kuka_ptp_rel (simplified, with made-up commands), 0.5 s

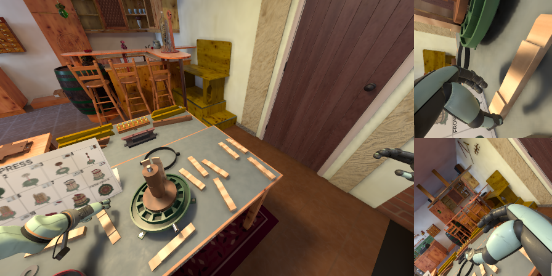R joints -2 40 55 115 142 -88 75, 338 -422 389, 21 98 3, 98 -21 -1, 42, tips 13 12 105, 20 67 105, 6 67 105. L joints 29 96 -71 115 -12 -23 74, 385 434 46, 31 37 -88, -76 64 0, 51, tips 13 -8 104, 20 -71 106, 5 -71 105. Torso joints 249. Base. Head 0 32. Camera 132 -11 629, 78 0 -62, 0 -100 -1

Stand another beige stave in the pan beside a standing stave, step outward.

R: GRIP(42.4)
L: PTP_REL {A1 -0.81, A2 -0.58, A3 0.46, A4 -0.84, A5 -1.22, A6 0.32, A7 0.66}
L: GRIP(51.2)
L: SET_thumb({thumb_x -0.1, thumb_y -1.2, thumb_z 0.0})
